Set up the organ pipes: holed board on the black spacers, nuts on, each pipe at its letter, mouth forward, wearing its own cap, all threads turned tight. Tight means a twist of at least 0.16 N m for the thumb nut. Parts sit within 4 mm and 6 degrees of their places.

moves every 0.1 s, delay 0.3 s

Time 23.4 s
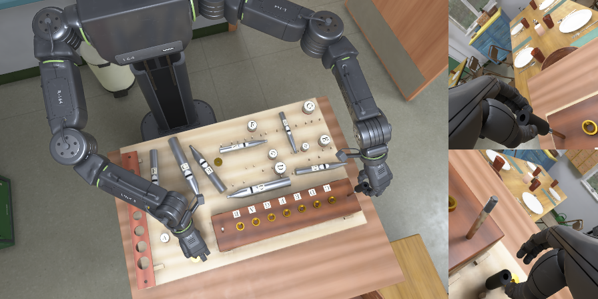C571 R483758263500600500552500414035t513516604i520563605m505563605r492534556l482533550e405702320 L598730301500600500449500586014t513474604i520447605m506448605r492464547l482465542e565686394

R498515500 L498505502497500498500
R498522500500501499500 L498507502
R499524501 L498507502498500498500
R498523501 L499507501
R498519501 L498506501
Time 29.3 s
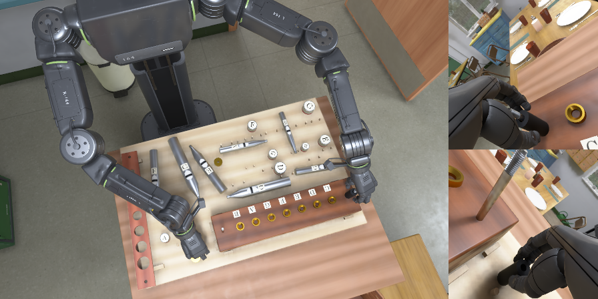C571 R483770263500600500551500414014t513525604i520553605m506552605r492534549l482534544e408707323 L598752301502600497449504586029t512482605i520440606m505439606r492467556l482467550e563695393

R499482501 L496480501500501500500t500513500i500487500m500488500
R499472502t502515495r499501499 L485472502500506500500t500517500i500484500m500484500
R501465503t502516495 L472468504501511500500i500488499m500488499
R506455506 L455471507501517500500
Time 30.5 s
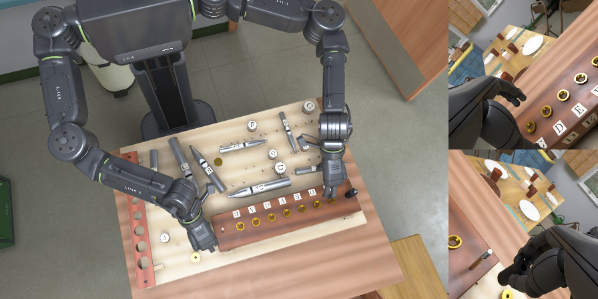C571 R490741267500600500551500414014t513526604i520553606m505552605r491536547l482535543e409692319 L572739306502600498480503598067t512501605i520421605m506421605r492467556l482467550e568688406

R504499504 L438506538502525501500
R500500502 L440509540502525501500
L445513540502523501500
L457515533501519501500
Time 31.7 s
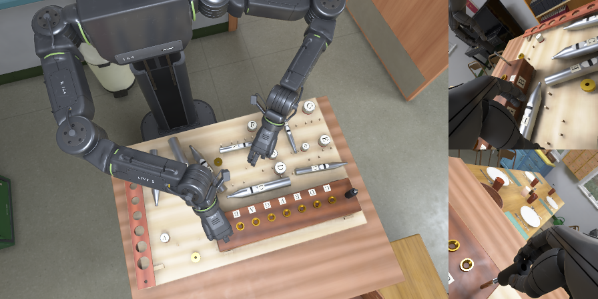C571 R500730273500600500551500414013t513526604i520553606m505552605r491536547l482535543e416687321 L526746332500600500544500590067t512501605i520421605m506421605r492467556l482467550e570689419

hold
L499500501
Rt502517494i497491497
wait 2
R499502502499499499500
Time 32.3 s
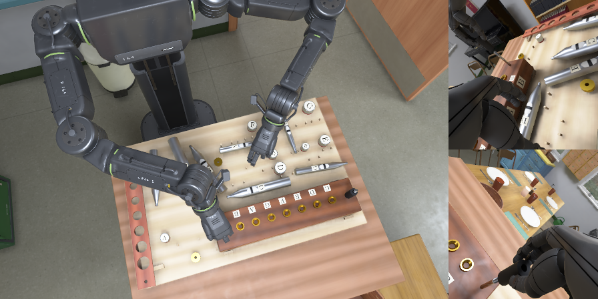C571 R500730273500600500551500414013t512526604i521551605m505552605r491536547l482535543e416687321 L526746332500600500544500590067t512501605i520421605m506421605r492467556l482467550e570689419

R499506503498499498500
R499508503
R499507502499500499500
R498506501
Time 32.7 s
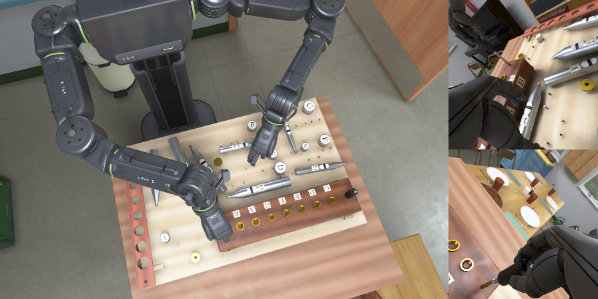C571 R500731273500600500551500414013t512526604i520552605m504552605r491536547l482535543e416688320 L526747333500600500544500590067t512501605i520421605m506421605r492467556l482467550e570689419

R498505501
R498504501
hold
hold
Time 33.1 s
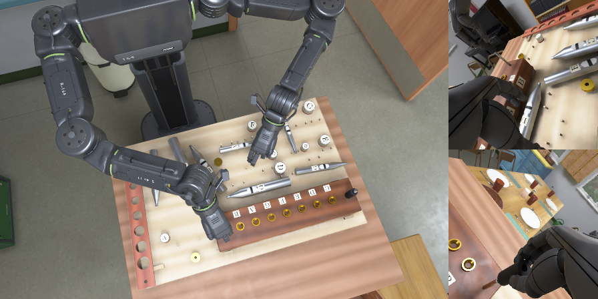C571 R500733273502600499551498414013t512526604i520552605m504552605r491536547l482535543e415689320 L526747333500600500544500590067t512501605i520421605m506421605r492467556l482467550e570689419

hold
hold
R499506502
R499513502t503517494
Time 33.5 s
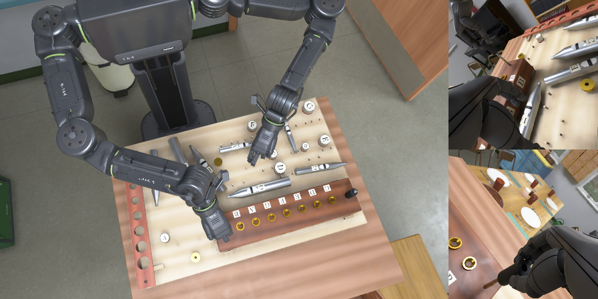C571 R500735273502600499551498414013t512526604i520552605m504552605r491536547l482535543e415690320 L526747333500600500544500590067t512501605i520421605m506421605r492467556l482467550e570689419

R499521501
R498525501
R498527501
R498525501
R498523501
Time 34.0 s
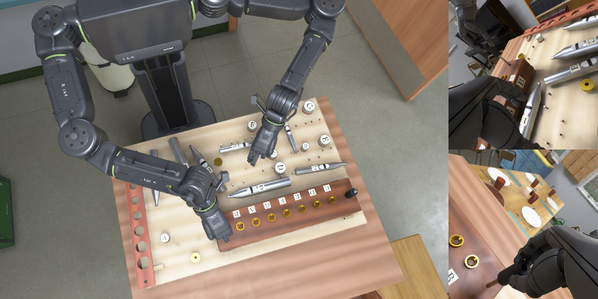C571 R500737273502600499551498414013t513526604i520552605m504552605r491536547l482535543e415692321 L526747333500600500544500590067t512501605i520421605m506421605r492467556l482467550e570689419

R498520501
R498517501
R498513501
R499508501
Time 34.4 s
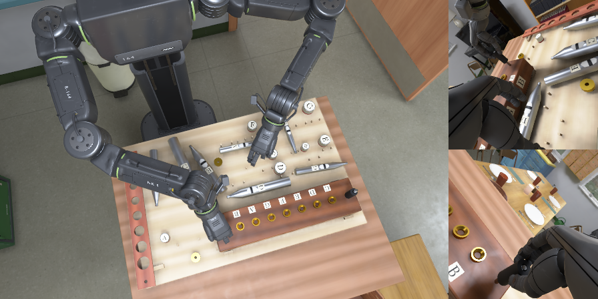C571 R500747273502600499551498414013t513526604i520552605m504552605r491536547l482535543e416697322 L526747333500600500544500590067t512501605i520421605m506421605r492467556l482467550e570689419

hold
hold
hold
Rt501508498i499494499m500496499
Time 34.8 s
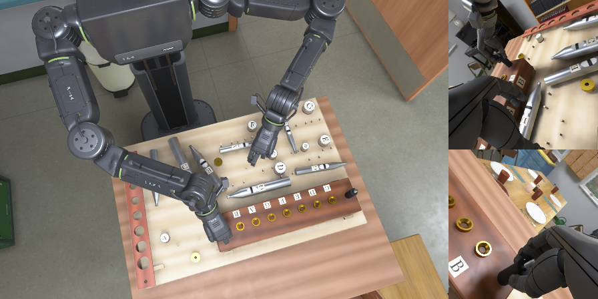C571 R500752273502600499551498414013t513526604i520552605m504552605r491536547l482535543e417699323 L526747333500600500544500590067t512501605i520421605m506421605r492467556l482467550e570689419

Rt499500500i500499500m500499500
Rt500499500i500501500m500501500
Rt500499500i500502500m500502500
Rt500499500i500502500m500503500
Rt500498500i500503500m500503500
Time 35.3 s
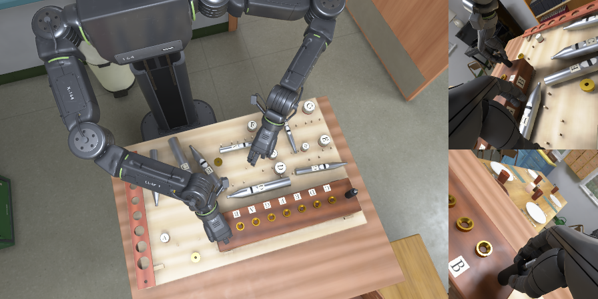C571 R500753273502600499551498414015t513525604i520553606m504552605r491536547l482535543e417700323 L526747333500600500544500590067t512501605i520421605m506421605r492467556l482467550e570689419

Rt500494500i500506500m500506500r500500502l500499502
Rt500495500r500499503l501498503
Rm501504500r500499506l500498504
Rr500499505l500499502
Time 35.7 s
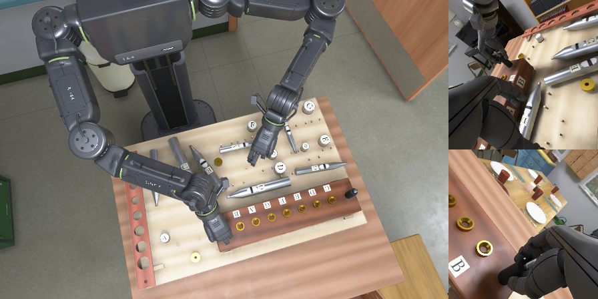C571 R500753273502600499551498414019t513523605i520555606m504555605r491536547l482535543e417700323 L526747333500600500544500590067t512501605i520421605m506421605r492467556l482467550e570689419

Rr500500503l500500501
Rr500500502l501500501
Rr500500502
Rl500500501
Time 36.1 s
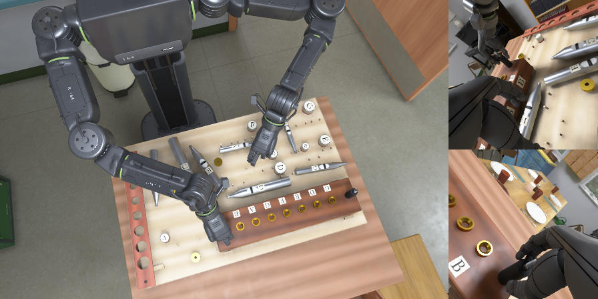C571 R500753273502600499551498414029t513518605i520561606m505560605r491534552l482533547e417700323 L526747333500600500544500590067t512501605i520421605m506421605r492467556l482467550e570689419

Rl500500501
Rl500500501
Rl500500501
Rl500500501
R498498501t500498500i500502500m500502500l501500501 L497499500500501500500
R498489502t500493500i500506500m500507500r500499500 L490500497500503500500
R496479501e496487496 L480501492500505500500
R485471498l500500501 L465502486500508500500
R470467494500499500500 L453503481500511500500
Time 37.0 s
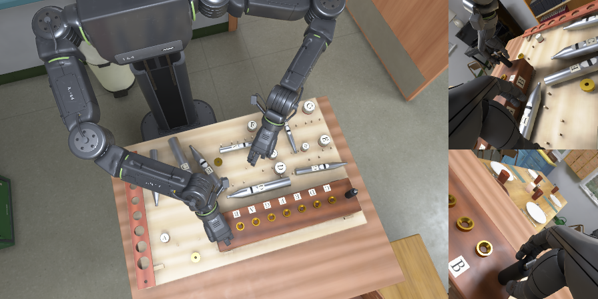C571 R500753273502600499551498414030t513518605i520561606m505561605r491534555l482533549e417700323 L526747333500600500545500590067t512501605i520421605m506421605r492467556l482467550e570689419

R452470492500498500500 L443503477500514500500e488512449
R439474492501497500500 L438503475499515500500
R431480494501497501500 L437504475499516500500
R428483498501497501500e433491498 L437505475499516500500
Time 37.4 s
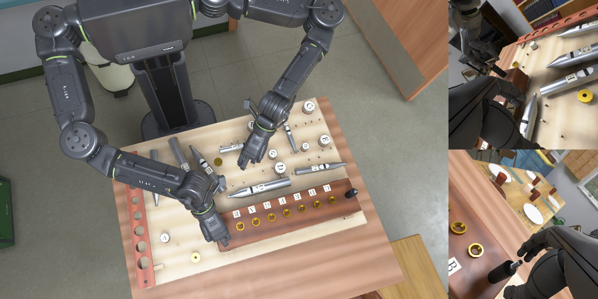C571 R496745273502600498551498414042t513512605i520566606m505567605r491533555l482533550e412695320 L517747328500600500552500586067t512501605i520421605m506421605r492467556l482467550e568692410

R428485501500497501500e433491503 L438505475500516500500
R427488504e434492508 L439505476500515500500
R427490507501497500500 L438505476500515500500
R427492510501497500500 L438506475499515500500
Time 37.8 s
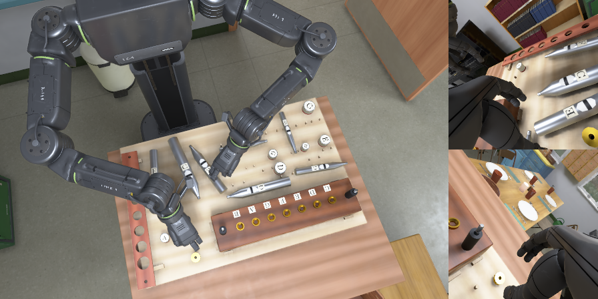C571 R475737270502600498554498416043t513511605i520567606m505567605r491533555l482533550e390692317 L497749319500600500566500575067t512501605i520421605m506421605r492467556l482467550e562696391

R427493512501497501500 L438507475499516500500
R427495514501497501500 L439508475499516500500e449507456
R428496517501497501500 L439508476499516500500e446506460
R429497519501497501500 L440509476499515500500e442507464
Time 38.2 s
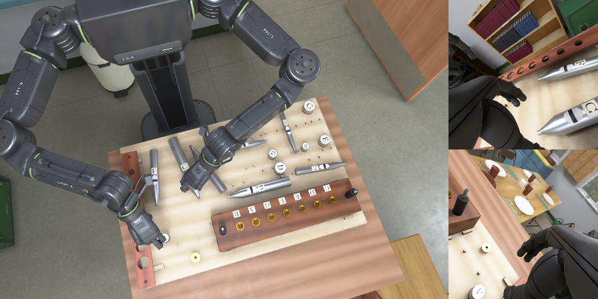C571 R451734271502600498557498418043t513511605i520567606m505567605r491533555l482533550e367690321 L476751310500600501579500562067t512501605i520421605m506421605r492467556l482467550e550700373

R430498521501497501500 L440510476499515500500e437509468
R431500523501497501500 L441512476499515501500e432510472
R431503525501497500500 L442515476499515501500
R432505526501497500500 L447518477499514501500
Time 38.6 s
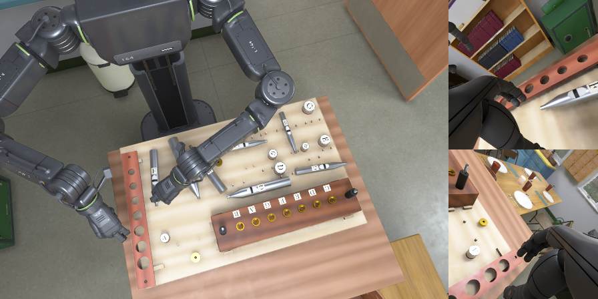C571 R427732275501600499559498420043t513511605i520567606m505567605r491533555l482533550e346688332 L456754301501600500589499546067t512501605i520421605m506421605r492467556l482467550e532702359

R433507528 L459519483499512500500
R435511529501497501500 L473518490499509500500
R439517531 L487513496
R445523530501497501500
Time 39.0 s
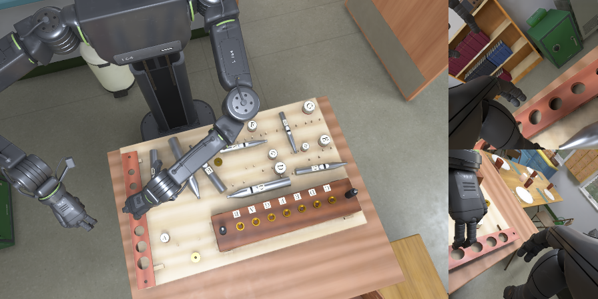C571 R404733282501600499562499422043t513511605i520567606m505567605r491533555l482533550e330686348 L436759292500600501596499529067t512501605i520421605m506421605r492467556l482467550e509706351

R460526523
R474525515
R487518508500499501500
hold
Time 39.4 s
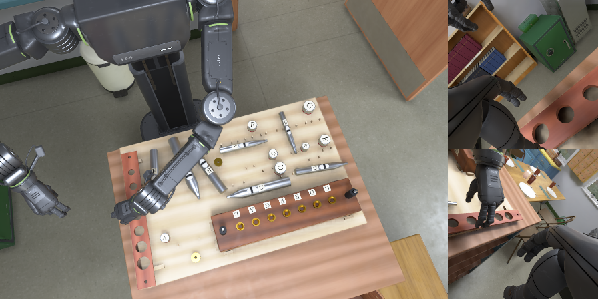C571 R382738292500600500564499424043t513511605i520567606m505567605r491533555l482533550e320682366 L428764289501600500598499521067t512501605i520421605m506421605r492467556l482467550e496708350

hold
R501499502500500500500
hold
hold
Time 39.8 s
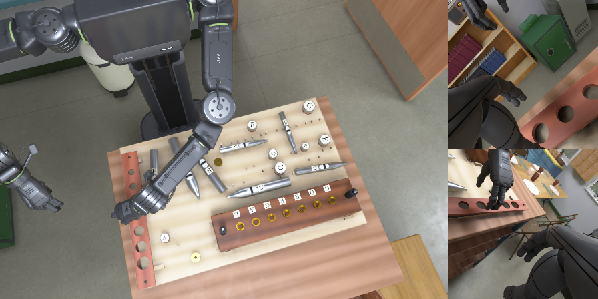C571 R375745295500600500566500424043t513511605i520567606m505567605r491533555l482533550e318681371 L429764289501600500598499522067t512501605i520421605m506421605r492467556l482467550e496708350

hold
hold
R502499501 L502499502
R503499501
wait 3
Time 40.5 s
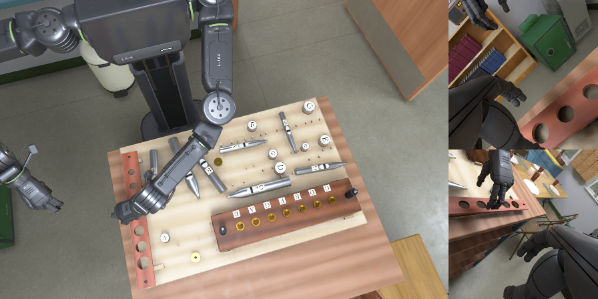C571 R375745295500600500565500424043t513511605i520567606m505567605r491533555l482533550e318681371 L429764289501600500598499522067t512501605i520421605m506421605r492467556l482467550e496708350

hold
L501506502
L501514502500501501500
L501521502
L501523502
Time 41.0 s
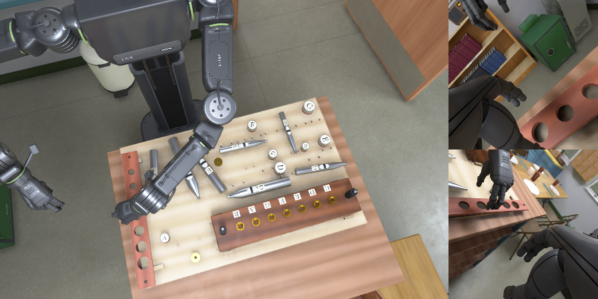C571 R376745295500600500566500424043t513511605i520567606m505567605r491533555l482533550e318681371 L429764289501600500598499522067t512501605i520421605m506421605r492467556l482467550e497708350

L501522502
L501518502
L501511502
hold
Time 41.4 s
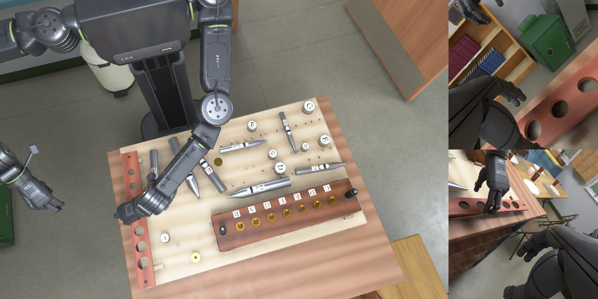C571 R376745295500600500566500424043t513511605i520567606m505567605r491533555l482533550e318681371 L429770289500600500598500521067t512501605i520421605m506421605r492467556l482467550e494711351

hold
hold
hold
Lt500496500i500506500m500505500
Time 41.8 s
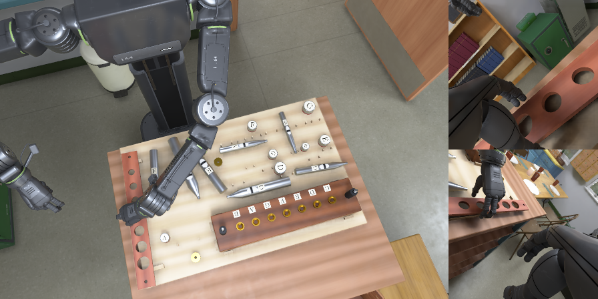C571 R376745295500600500566500424043t513511605i520567606m505567605r491533555l482533550e318681371 L429775289500600500598500521067t512501605i520421605m506421605r492467556l482467550e491713352

hold
Li500506500m500505500
Lt500497499i500506500m500505500
Lt500496500i500506500m500505500
Lt500496500i500505500m500505500
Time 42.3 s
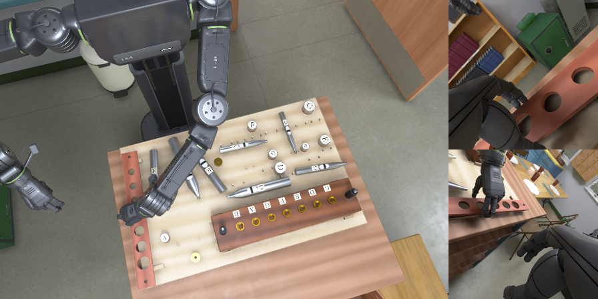C571 R376745295500600500566500424043t513511605i520567606m505567605r491533555l482533550e318681371 L429775289500600500598500521059t513497605i520426605m505425605r492467556l482467550e491713352

Lt500499500i500499500m500505500
Li500499500m500505500
Lt500493500i500504500m500502500
Lt501480498i499510499m500507498r500500498l500500498
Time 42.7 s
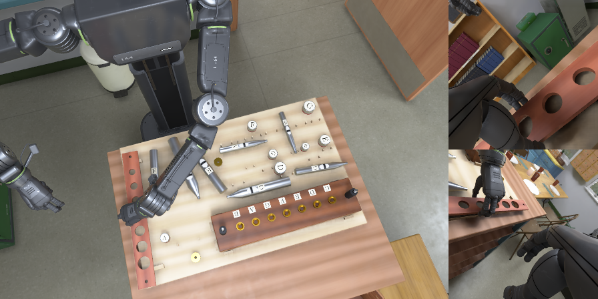C571 R376745295500600500566500424043t513511605i520567606m505567605r491533555l482533550e318681371 L429775289500600500598500521052t513495604i520431605m505431605r492467556l482467550e491713352

Lt502469495i499515498m499512497
Lt502468494i499515498m499514496r500500497l501500498
Lt502468493i499517497m499516496l501500498
Lm500516496r500500498
Lr500500498l500500498
Lr500500498l500500498
hold
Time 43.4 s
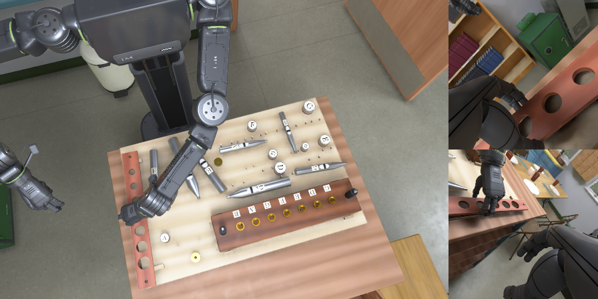C571 R376745295500600500566500424043t513511605i520567606m505567605r491533555l482533550e318681371 L429775289500600500598500521048t512493604i520432605m505432605r492467553l483467547e491713352

Lr500500498l500500498
L501498502
L501490502
L502480502499499500500r500499498l500499499
L507467501499494500500e526484494
L515456501500488500500
L528449502500482501500
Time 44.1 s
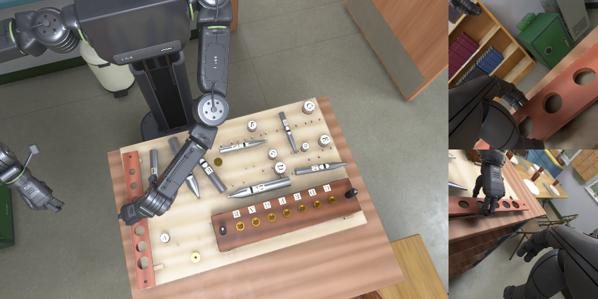C571 R376745295500600500566500424043t513511605i520567606m505567605r491533555l482533550e318681371 L429775289500600500598500521048t512493604i520432605m506432605r492467549l482467544e492713352

L539447502500478501500
L549450501500476501500t503468493r499499499l500499499
L555453500501475500500
L560457500501475500500e552472513
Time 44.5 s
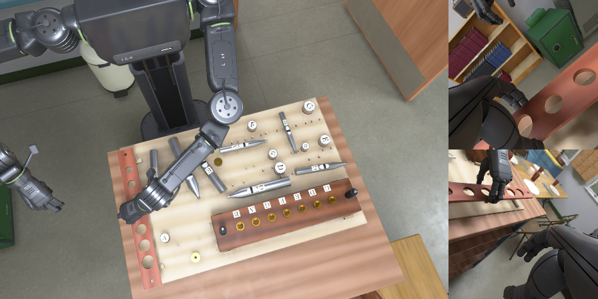C571 R376745295500600500566500424043t513511605i520567606m505567605r491533555l482533550e318681371 L433762289500600499595500532048t512493604i520432605m506432605r492466548l482466543e504707350

L562461500501475500500e549474517
L565465499500475500500e546478520
L567469499500475500500e543481523
L569473499500475500500e539484524
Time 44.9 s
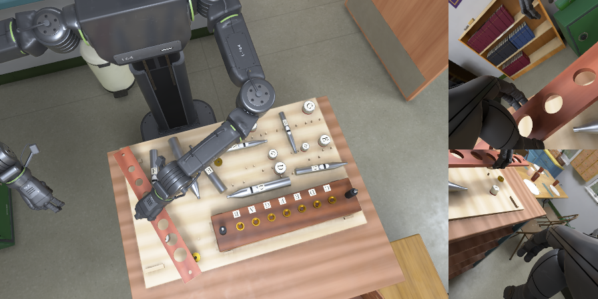C571 R376745295500600500566500424043t513511605i520567606m505567605r491533555l482533550e318681371 L448748289500600499584501554048t513493604i520432605m506432605r491465547l482465543e524697353

L570476499500475500500e536484525
L570480499501475500500e532487525
L571483499501475500500e529488525
L571487499500475500500
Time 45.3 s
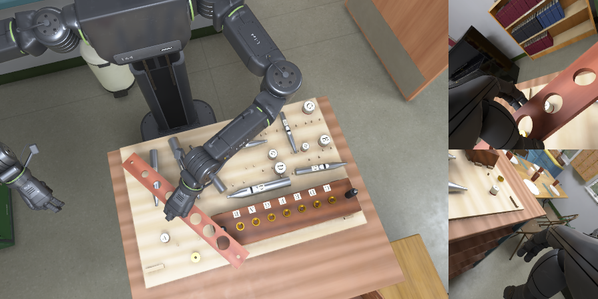C571 R376745295500600500566500424043t513511605i520567606m505567605r491533555l482533550e318681371 L472735288500600499562501578048t513493604i520432605m506432605r491465547l482465543e539690361

L572490498500475500500
L572494499500475500500
L573498499500475500500
L573502499500475499500
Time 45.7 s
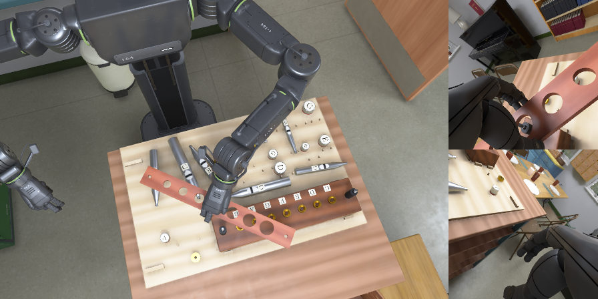C571 R376745295500600500566500424043t513511605i520567606m505567605r491533555l482533550e318681371 L496730288499600499537501593048t513493604i520432605m506432605r491465547l482465543e550686370

L572507499500475499500e512500518
L570513499500476499500e509501514
L566518499500477500500e506504510
L552520500500481500500e503506505
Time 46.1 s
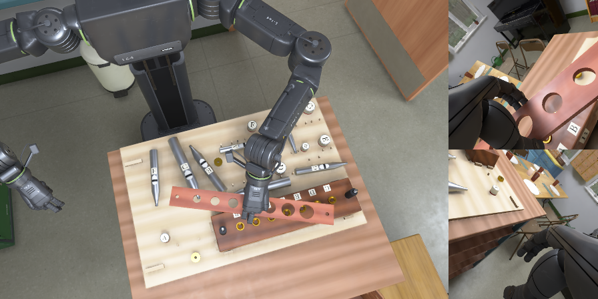C571 R376745295500600500566500424043t513511605i520567606m505567605r491533555l482533550e318681371 L520729287499600499508501600048t513493604i520432605m506432605r491465547l482465543e556686378

L536520500500485499500
L519514501500491499500
L508507501
hold
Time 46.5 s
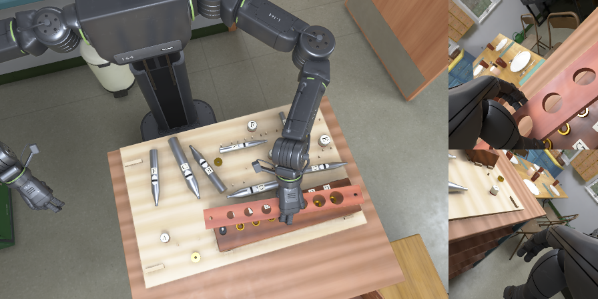C571 R376745295500600500565500424043t513511605i520567606m505567605r491533555l482533550e318681371 L542734286499600500482500598048t513493604i520432605m506432605r491465547l482465543e559687383

hold
hold
hold
hold
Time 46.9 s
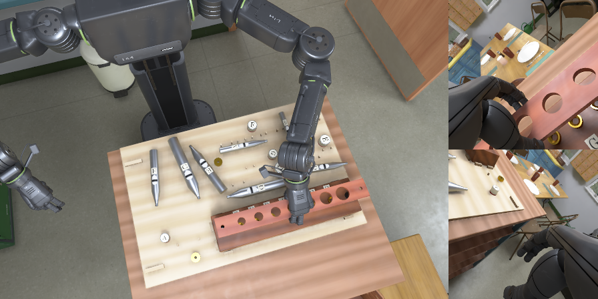C571 R376745295500600500566500424043t513511605i520567606m505567605r491533555l482533550e318681371 L547738286500600500474500597048t513493604i520432605m506432605r491465547l482465543e559688383

L499499501
hold
hold
hold
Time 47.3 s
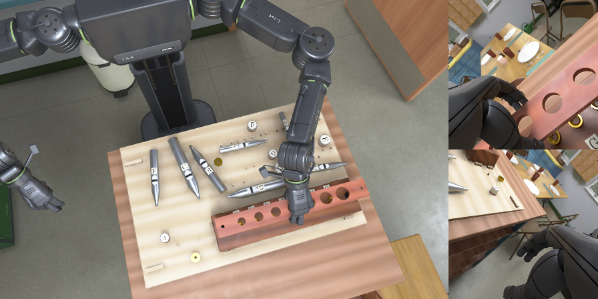C571 R376745295500600500566500424043t513511605i520567606m505567605r491533555l482533550e318681371 L547738286500600500474500597048t513493604i520432605m506432605r491465547l482465543e559688383

L500502501
L500505501500499501500
L500507500
L500507500
hold
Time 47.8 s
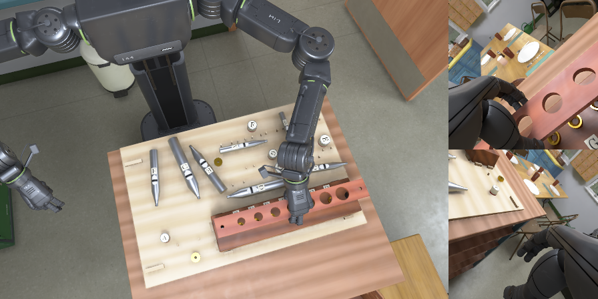C571 R376745295500600500566500424043t513511605i520567606m505567605r491533555l482533550e318681371 L547738286500600500474500597048t513493604i520432605m506432605r491465547l482465543e559688383

hold
hold
hold
L500501502
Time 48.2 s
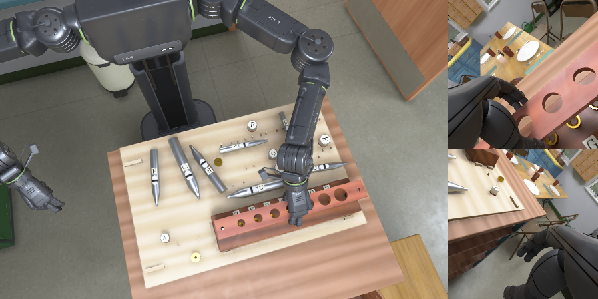C571 R376745295500600500566500424043t513511605i520567606m505567605r491533555l482533550e318681371 L547740286499600500473500596048t513493604i520432605m506432605r491465547l482465543e558689382

L500504502
L500505502
L500505501499499500500
L500503501
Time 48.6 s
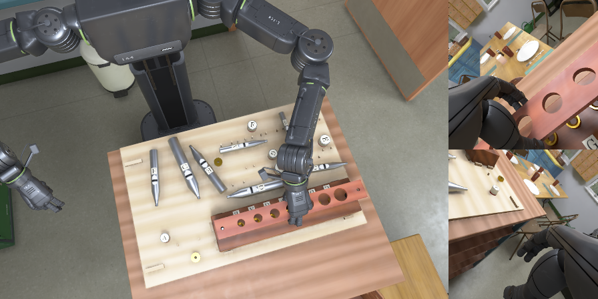C571 R376745295500600500566500424043t513511605i520567606m505567605r491533555l482533550e318681371 L547741286499600500473500596048t513493604i520432605m506432605r491465547l482465543e558690382

hold
hold
hold
L501502502
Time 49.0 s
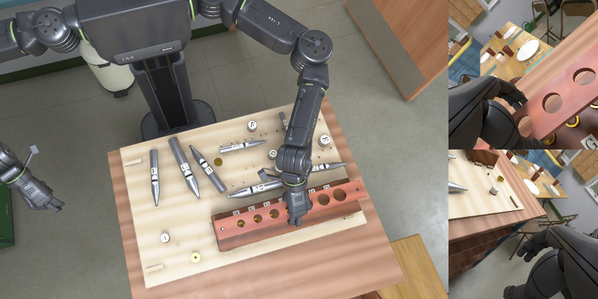C571 R376745295500600500566500424043t513511605i520567606m505567605r491533555l482533550e318681371 L547743286499600499472501596048t513493604i520432605m506432605r491465547l482465543e558691382

L501506502
L501509502501501501500
L500511501
L500510501
L500509501
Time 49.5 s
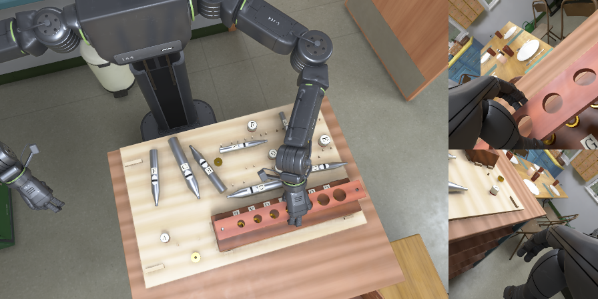C571 R376745295500600500566500424043t513511605i520567606m505567605r491533555l482533550e318681371 L547744286499600499472501596048t513493604i520432605m506432605r491465547l482465543e558691382

hold
hold
hold
L500501502t503476496i498513498m499512497r500499500
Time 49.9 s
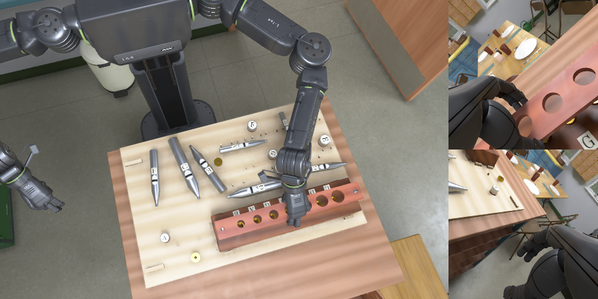C571 R376745295500600500566500424043t513511605i520567606m505567605r491533555l482533550e318681371 L547747286498600500473500596048t513493604i520432605m506432605r491465547l482465543e558693382

Lt501492500i499504500m500504500
L500500501t500501500i500499500m500499500r500501500
Lt500501500i501499500r500501500
Lt500501500i501498500m500498500
Lt500501500i500498500m500498500
Lt500505500i500495500m500494500r500500501l500500501
L501499502i500494500m500494500r500500503
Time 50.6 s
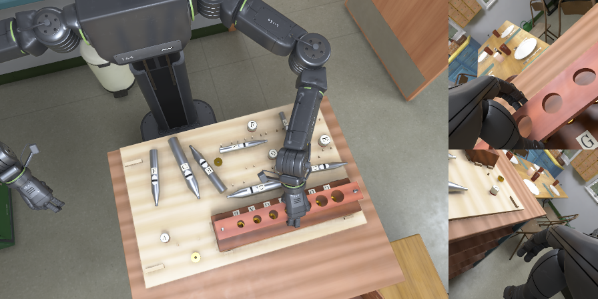C571 R376745295500600500566500424043t513511605i520567606m505567605r491533555l482533550e318681371 L547748286498600500473500596053t512495604i520430605m506430605r491465547l482465543e558693382

Lt500502500r500499504l501502504
Lr500501505l501503504
Lt500499500r500501503l500502504
Lt500499500r500500502l500500503
Lr500500502
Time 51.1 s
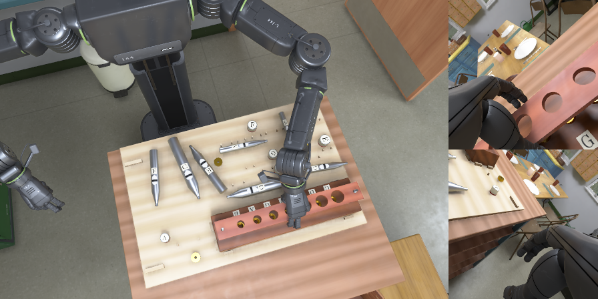C571 R376745295500600500566500424043t513511605i520567606m505567605r491533555l482533550e318681371 L547748286498600500473500596063t512499604i520424605m506424605r491465550l482465544e558693382

Lt500499500
Lr500500502l500500501
hold
Lr500500501
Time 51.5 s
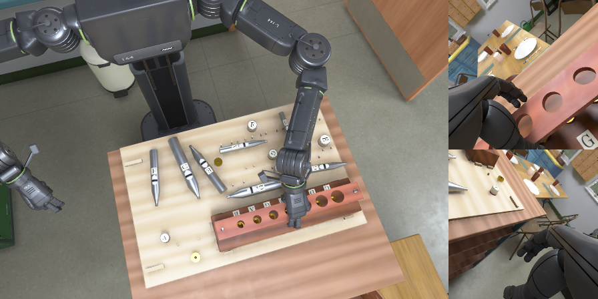C571 R376745295500600500566500424043t513511605i520567606m505567605r491533555l482533550e318681371 L547748286498600500473500596062t512498604i520424605m506424605r492466554l482467549e558693382

L500495501
L500486501
L495479506500499500500
L487475513500498500500
L477481524500496499500
L466492534500495499500e509495515
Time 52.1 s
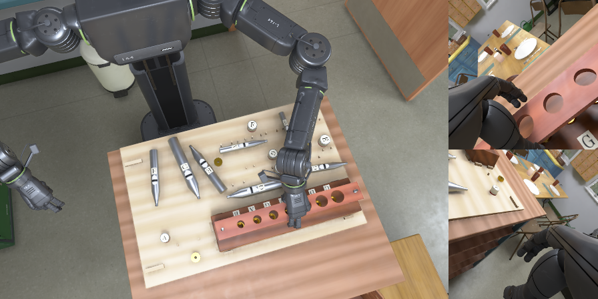C571 R376745295500600500566500424043t513511605i520567606m505567605r491533555l482533550e318681371 L547747286498600500473500596062t512498604i520424605m506424605r492466555l482467550e558692382

L458503541500494500500e508498514
L454511544500494500500
L453516545500494500500
L453519545501494500500
